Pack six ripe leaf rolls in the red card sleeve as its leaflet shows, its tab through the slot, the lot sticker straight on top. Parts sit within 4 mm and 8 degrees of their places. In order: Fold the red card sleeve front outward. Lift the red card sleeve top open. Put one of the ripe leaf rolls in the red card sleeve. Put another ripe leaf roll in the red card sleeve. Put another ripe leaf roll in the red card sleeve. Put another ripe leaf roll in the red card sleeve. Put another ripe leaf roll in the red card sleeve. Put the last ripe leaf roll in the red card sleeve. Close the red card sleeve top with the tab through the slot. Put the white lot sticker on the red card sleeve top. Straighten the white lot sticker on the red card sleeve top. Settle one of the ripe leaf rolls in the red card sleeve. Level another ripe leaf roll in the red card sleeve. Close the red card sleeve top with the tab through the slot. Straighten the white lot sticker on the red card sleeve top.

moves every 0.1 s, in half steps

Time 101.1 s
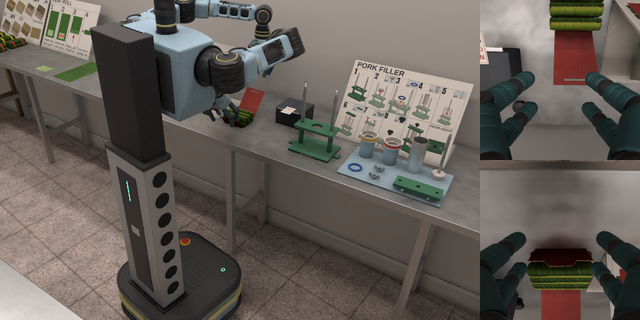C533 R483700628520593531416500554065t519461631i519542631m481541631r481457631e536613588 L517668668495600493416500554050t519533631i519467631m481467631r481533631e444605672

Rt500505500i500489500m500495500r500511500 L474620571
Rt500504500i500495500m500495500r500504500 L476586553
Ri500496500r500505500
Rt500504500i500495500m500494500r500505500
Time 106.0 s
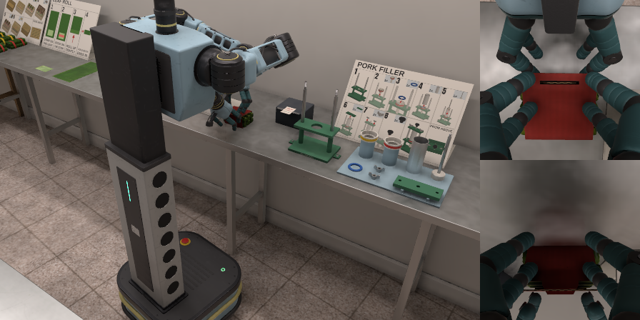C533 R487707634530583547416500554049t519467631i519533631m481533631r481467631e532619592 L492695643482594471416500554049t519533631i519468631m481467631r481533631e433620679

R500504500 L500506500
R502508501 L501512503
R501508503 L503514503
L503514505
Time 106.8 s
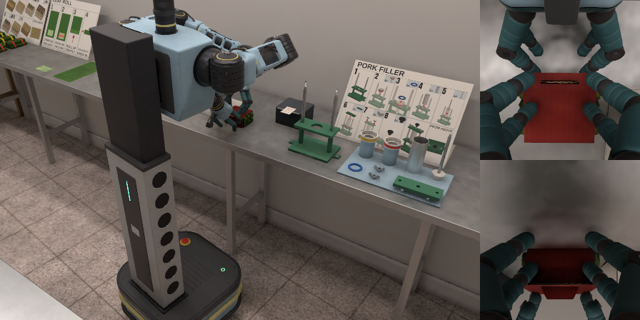C533 R487708634530583547416500554049t519467631i519533631m481533631r481467631e531619592 L493697644482594472416500554049t519533631i519468631m481467631r481534631e433621679

R484504473e492504506 Lr500499500
R479502468e489506507
R482500473e492504506 Li500499500
Re494500504
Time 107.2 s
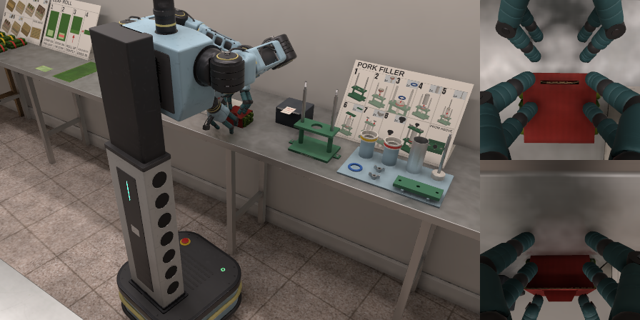C533 R484708630530583547416500554049t518467631i519533631m481533631r481467631e530620593 L493697644482594472416500554049t519533631i519467631m481467631r481534631e434621679

hold
hold
R501500498
Lm500499501r500498501
hold
Rt500499500
R501502498
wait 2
R491478482 L498494499
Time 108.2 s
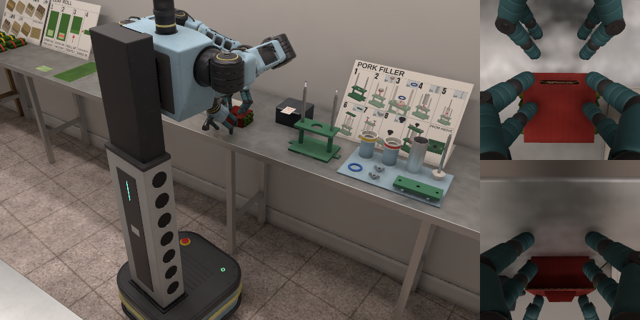C533 R484708629530583547416500554050t518467631i519533631m481533631r481467631e530620593 L493697644482594472416500554050t519533631i519467631m481467631r481533631e434621679

R483460469 L500476500
R483458469 L501448503e494472504
L503428503r500500499
R493488489 L501438503m500501500r500501500
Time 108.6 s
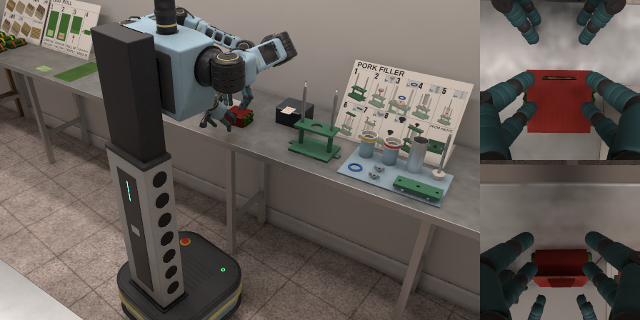C533 R482703626530583547416500554050t518466631i519533631m481533631r481467631e530618593 L494691645482594472416500554050t519533631i519467631m481466632r481532631e433618680

Rt500501500
Lr500501500
hold
hold
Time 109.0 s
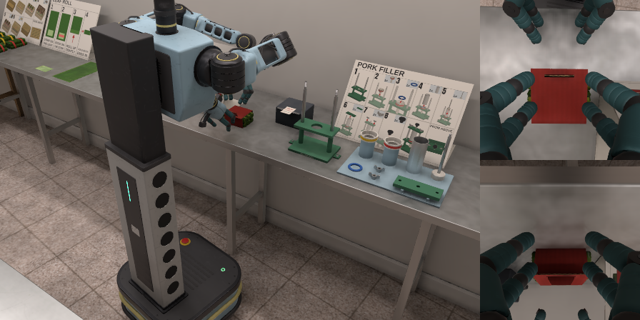C533 R482703625530583547416500554049t518467631i519533631m481533631r481467631e530618593 L494686645482594471416500554050t519533631i519467631m481467632r481533631e432616680

hold
hold
hold
R498500499 L499500496
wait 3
R532490494515518511500 L459482520
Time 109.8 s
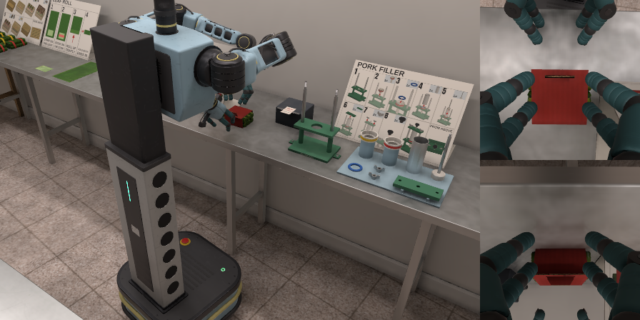C533 R481703625530583547416500554049t518467631i519533631m481533631r481467631e530618593 L494686645482594471416500554050t519533631i519467631m481467632r481533631e432616680

R565480490530536525500 L416464543
R592472489541550535500 L380454563e376470536
R599470487544554538500 L366458566
R603470488547556537500 L361472569
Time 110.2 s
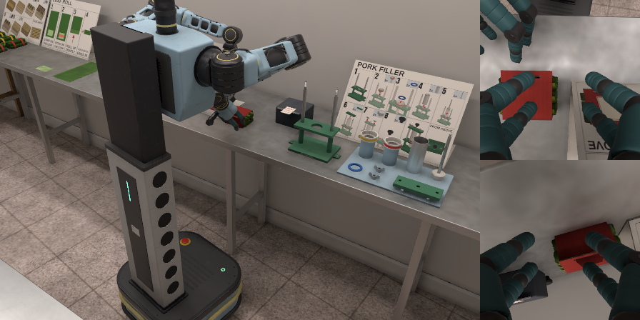C533 R494699624529579555432476570049t518467631i519533631m481533631r481467631e542617582 L478681653483594472416501554050t519533631i519467631m481467632r481533631e415612685

R604470487547556537500 L360490571
R603470488546556539500 L358508570
R601470488546556539500e561538343 L366520566e371508482
R601470488546556539500e548546334 L402518547
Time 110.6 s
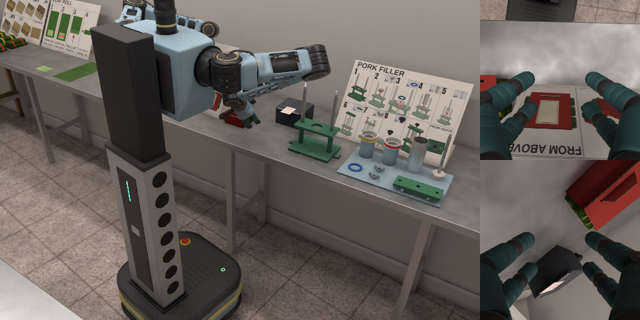C533 R510694623531570564464446576049t518467631i519533631m481533631r481467631e555619561 L456681665483594471416501554050t519533631i519467631m481467632r481533631e391613685

R606470487547558537500 L445510526
R608470486547558537500
R608470488547556537500
R605470489547556537500
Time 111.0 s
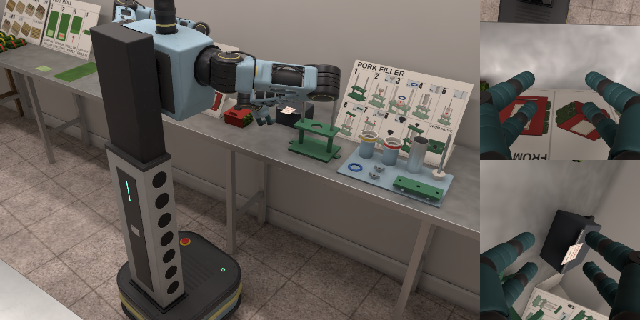C533 R527689621539561570502424565049t518467631i519533631m481533631r481467631e558625537 L449682668482594471416500554050t519533631i519467631m481467632r481533631e385613683

R596470490545554534500
R568478491532538524500
R538488494519522513500
hold
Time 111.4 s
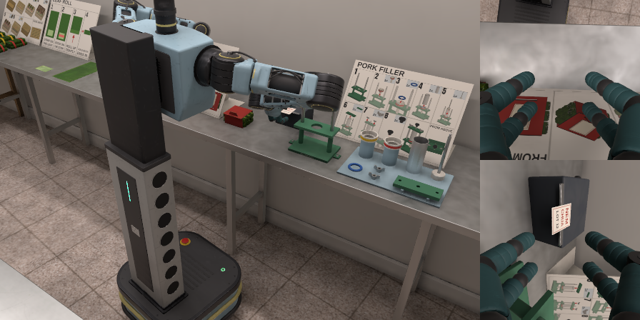C533 R540685620547553571529415545049t518467631i519533631m481533631r481467631e557625525 L449682668482594471416500554050t519533631i519467631m481467632r481533631e385613683

hold
hold
hold
R504516508503500497500t500512500i500488500m500488500r500512500
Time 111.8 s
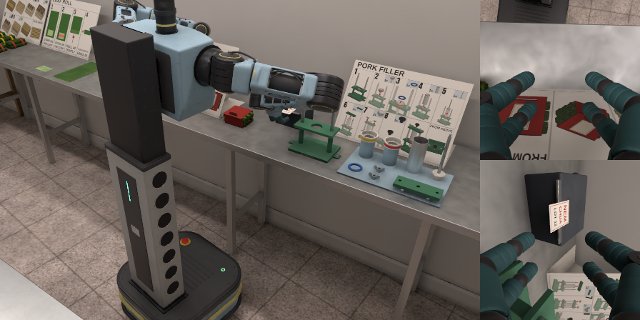C533 R541685620547553571530415543048t518468631i519533631m481533631r481467631e557626525 L449682668481594471416500554050t519533631i519467631m481467632r481533631e385613683

R507532517508500494500e502516530
R510544527511500491500t500511500i500488500m500488500r500512500
R511546529511500491500i500495500m500495500r500505500
R513538530509500492500t500503499i500497499m500497499r500504499
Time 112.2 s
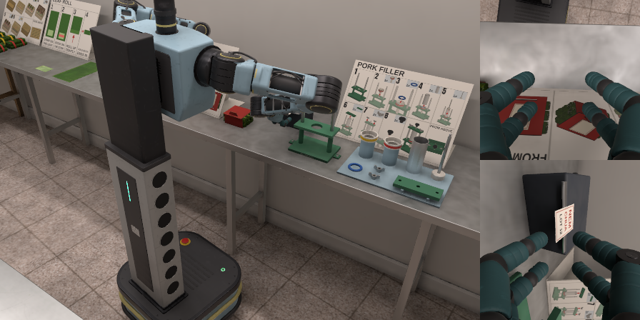C533 R543692625550546573526411539024t518481631i519520631m481521631r481479631e557629531 L449682668482594471416500554050t519533631i519467631m481467632r481533631e385613683

R514528528506500496500t500509497i500487496m500487496r500513496
R516516527t500503499i500496499m500495499r500505499
R517508525t500506498i500491497m500491497r500509497
R513502517t500495502i500505502m500505502r500495502
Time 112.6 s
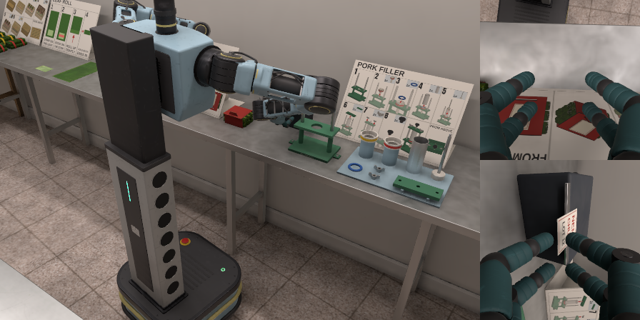C533 R546695629551544574525410537009t518487629i519512628m481512628r481488629e557632535 L449682668482594471416500554050t519533631i519467631m481467632r481533631e385613683

Ri500506502r500494502
hold
Rt500504500i500498501m500498501r500503501
Rt500505500i500497501r500504501
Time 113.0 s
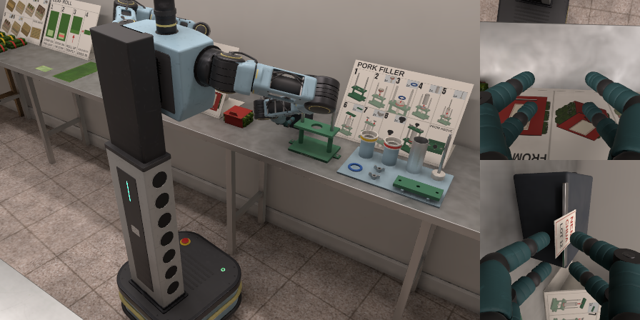C533 R546695630550544574525410537016t518484631i519517631m481516631r481484631e557632536 L449682668482594471416500554050t519533631i519467631m481467632r481533631e385613683

Rt500505500i500496500m500496500r500504500
Rt500505500i500495500m500495500r500505500
Rt500505500i500495500m500495500r500505500
Rt500505500i500495500r500505500
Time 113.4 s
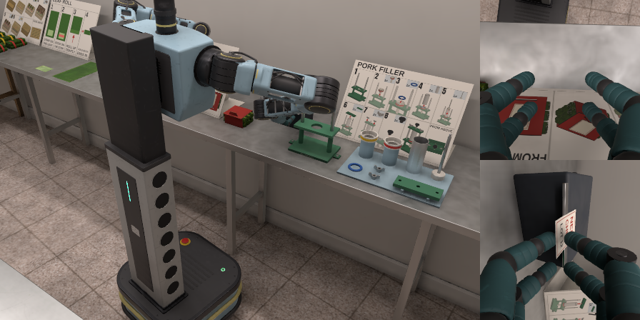C533 R546695630550544574525410537005t518490631i519511631m481511631r481489631e557632535 L449682668482594471416500554050t519533631i519467631m481467632r481533631e385613683

Rt500505500i500495500m500495500r500505500
Rt500505500i500495500m500495500r500505500
Ri500495500m500495500r500505500
Rt500504498i500493497m500494497r500507497
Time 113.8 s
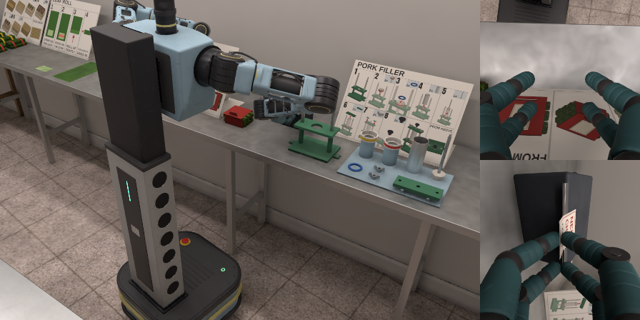C533 R546695630550544574525410537000t518494632i519508632m481507631r481494632e557632535 L449682668482594471416500554050t519533631i519467631m481467632r481533631e385613683

Rt500514492i500478487m500479488r500521487
Rt500523485i500466475m500467476r500533475
Rt500524483i500464471m500465472r500535471
Rt500524483i500463471m500465472r500535471
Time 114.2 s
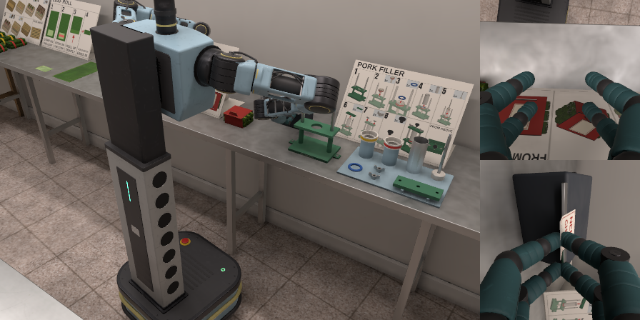C533 R546694630550544574525410537000t518496630i519506630m481505630r481496630e557632536 L449682668481594471416500554050t519533631i519467631m481467632r481533631e385613683

Rt500524484r500535472
R499494497497500501500
R500484500492500504500
R501472503487498508500
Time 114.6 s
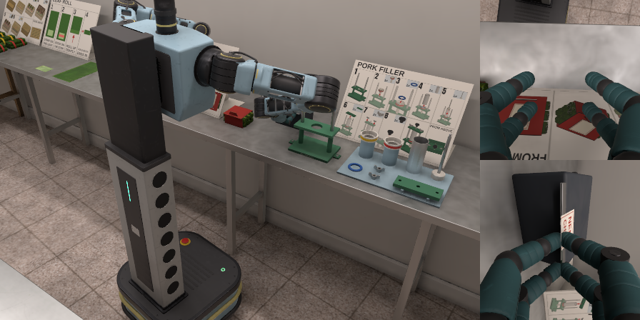C533 R546693630550547573526411539000t518496630i519506630m481505630r481496630e557631536 L449682668481594471416500554050t519533631i519467631m481467632r481533631e385613683

R504460506484498511500e507458498
R506450508483500513500e508448501
R506440508484500511500
R502444507487500508500
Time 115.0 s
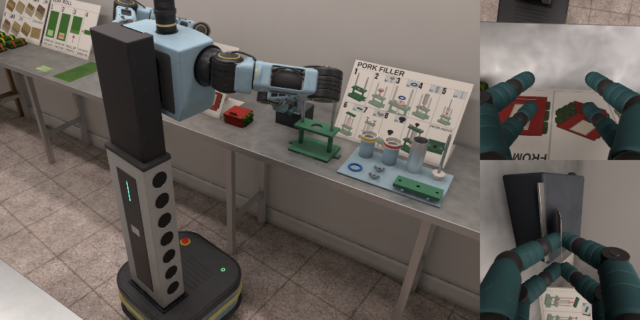C533 R547686631546556568531417547000t518497630i519506630m481505630r481496630e558624535 L449682668481594471416500554050t519533631i519467631m481467632r481533631e385613683

R501462504492500506500
hold
hold
hold
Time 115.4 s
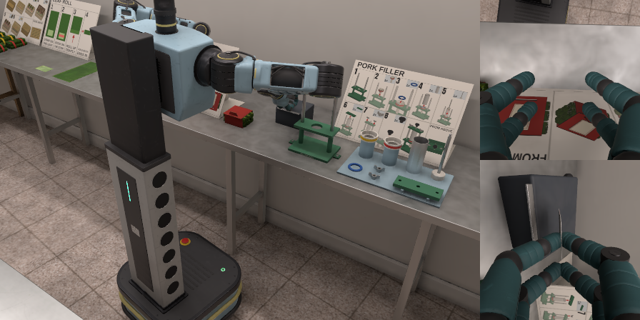C533 R547682632545559567533419549000t518497630i519506630m481505630r481496630e559621535 L449682668481594471416500554050t519533631i519467631m481467632r481533631e385613683

hold
R451500515495500503500t500512493i500479488m500480488r500520488
R402500532492498506500t500501500i500501500m500501500r500501500
R362500546487498508500t500498500i500502500m500502500r500498500e484512636
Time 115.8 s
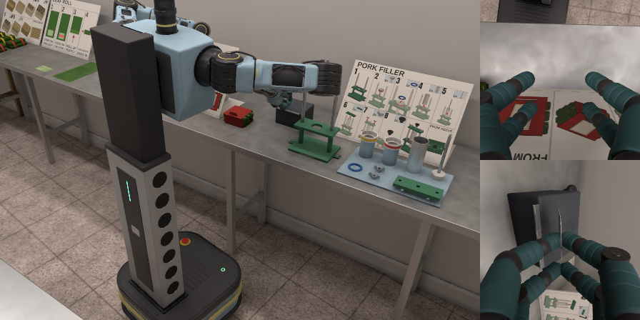C533 R539683635544562565534421551000t518496630i519508631m481507631r481495631e559621540 L449682668481594471416500554050t519533631i519467631m481467632r481533631e385613683

R349502552486498510500t500496500i500504500m500504500r500496500e470512650
R347502554484498509500t500488500i500510500m500509500r500490500e457514652
R347502552484498511500t500486500r500490500e442520645
R347500552485498512500t500487500m500507500r500492500e428522638
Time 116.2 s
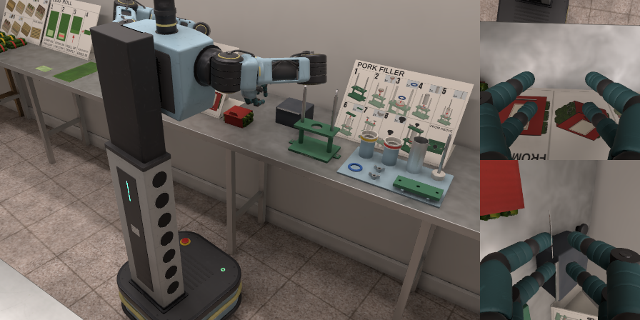C533 R515683644540570560538428558017t518483630i519516631m481515631r481486631e553624564 L449682668481594471416500554050t519533631i519467631m481467632r481533631e385613683

R355500548486498510500t500491501i500503500r500495500 L499498496
R394500534491498508500
R440500516
Rt501500500
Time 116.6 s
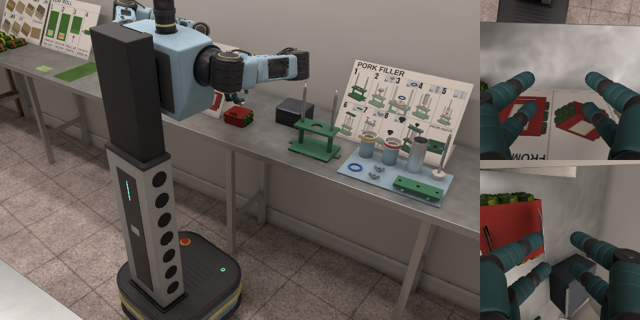C533 R498684650537574556540433562025t518477631i519518631m481517631r481482631e542627580 L449682668482594471416500554050t519533631i519467631m481467632r481533631e385613683

Rt501502500
Rt500503500
Rt500503500
R499498497500500500500t500503500
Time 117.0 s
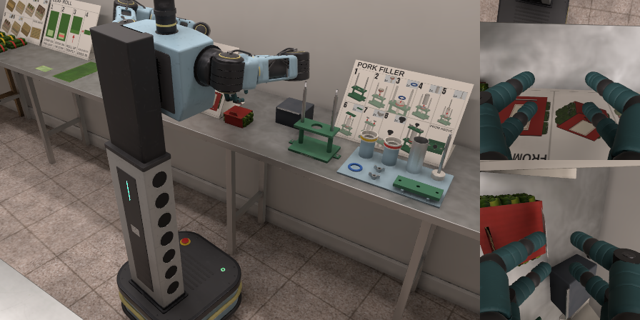C533 R498684650536574556540433562022t519480631i519518631m481517631r481482631e542627581 L449682668482594471416500554050t519533631i519467631m481467632r481533631e385613683

hold
R501498498t500502500
hold
hold
